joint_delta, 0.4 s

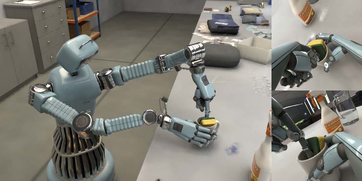R joints 107 0 -50 50 -152 29 -76, 712 410 58, -16 91 -39, 98 19 5, 82, tips 16 38 128, 24 136 128, 6 136 127, -11 137 123, -28 135 106. L joints 121 85 -62 65 87 -104 22, 646 408 131, -49 -12 -86, -83 -23 50, 0, tips 34 -119 86, 31 -165 128, 6 -63 69, -9 -58 63, -21 -57 57. Torso joints 94. Camera 1384 -274 735, -78 41 -47, 47 88 -2

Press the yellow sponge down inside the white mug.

R499499499500499499501485t500505501i500495500m500498500r500498501l500500500 L587438504379445436439500t500501500i503494496m500500500r500500500l501500500
